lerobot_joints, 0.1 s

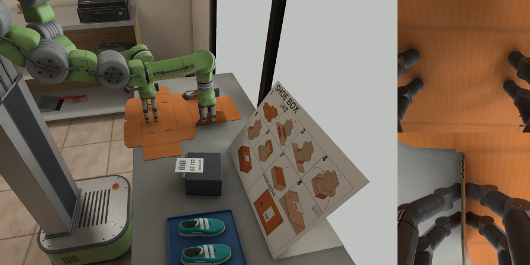R joints -10 38 21 32 145 108 65, 655 -97 30, 5 0 -100, -1 100 0, 0, tips 19 -6 146, 18 7 146, -18 7 146, -18 -6 146. L joints -27 -10 40 79 127 139 65, 428 21 17, 1 -1 -100, -1 100 -1, 93, tips 18 54 147, 18 -55 147, -18 -55 146, -18 56 147. Torso joints 710. Base. Camera 483 -938 658, 12 77 -63, 98 -18 -2
{"right_j1.pos": -10.0, "right_j2.pos": 38.0, "right_j3.pos": 21.1, "right_j4.pos": 32.4, "right_j5.pos": 145.2, "right_j6.pos": 107.6, "right_j7.pos": 65.0, "right_grip.pos": 0, "right_thumb_x.pos": 18.5, "right_thumb_y.pos": -5.8, "right_thumb_z.pos": 145.6, "right_index_x.pos": 18.4, "right_index_y.pos": 6.6, "right_index_z.pos": 146.0, "right_middle_x.pos": -18.4, "right_middle_y.pos": 6.6, "right_middle_z.pos": 146.0, "right_ring_x.pos": -18.4, "right_ring_y.pos": -5.8, "right_ring_z.pos": 146.4, "left_j1.pos": -27.0, "left_j2.pos": -9.9, "left_j3.pos": 40.1, "left_j4.pos": 78.6, "left_j5.pos": 127.0, "left_j6.pos": 138.6, "left_j7.pos": 64.7, "left_grip.pos": 74, "left_thumb_x.pos": 18.4, "left_thumb_y.pos": 54.2, "left_thumb_z.pos": 146.8, "left_index_x.pos": 18.4, "left_index_y.pos": -54.6, "left_index_z.pos": 146.8, "left_middle_x.pos": -18.4, "left_middle_y.pos": -55.3, "left_middle_z.pos": 146.4, "left_ring_x.pos": -18.4, "left_ring_y.pos": 55.9, "left_ring_z.pos": 146.7, "t1.pos": 709.9, "forward.pos": 0.0, "left.pos": 0.0, "turn_left.pos": 0.0}

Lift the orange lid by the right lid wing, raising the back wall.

{"right_j1.pos": -10.3, "right_j2.pos": 33.7, "right_j3.pos": 26.6, "right_j4.pos": 35.7, "right_j5.pos": 142.5, "right_j6.pos": 112.2, "right_j7.pos": 62.9, "right_grip.pos": 0, "right_thumb_x.pos": 18.4, "right_thumb_y.pos": 17.5, "right_thumb_z.pos": 131.7, "right_index_x.pos": 18.4, "right_index_y.pos": -26.9, "right_index_z.pos": 122.6, "right_middle_x.pos": -18.4, "right_middle_y.pos": -26.9, "right_middle_z.pos": 122.6, "right_ring_x.pos": -18.4, "right_ring_y.pos": 29.8, "right_ring_z.pos": 120.7, "left_j1.pos": -27.0, "left_j2.pos": -9.4, "left_j3.pos": 38.4, "left_j4.pos": 78.4, "left_j5.pos": 128.4, "left_j6.pos": 136.6, "left_j7.pos": 66.1, "left_grip.pos": 77, "left_thumb_x.pos": 18.4, "left_thumb_y.pos": 55.2, "left_thumb_z.pos": 146.8, "left_index_x.pos": 18.4, "left_index_y.pos": -58.3, "left_index_z.pos": 147.3, "left_middle_x.pos": -18.4, "left_middle_y.pos": -54.9, "left_middle_z.pos": 146.5, "left_ring_x.pos": -18.4, "left_ring_y.pos": 48.3, "left_ring_z.pos": 148.5, "t1.pos": 708.9, "forward.pos": 0.0, "left.pos": 0.0, "turn_left.pos": 0.0}
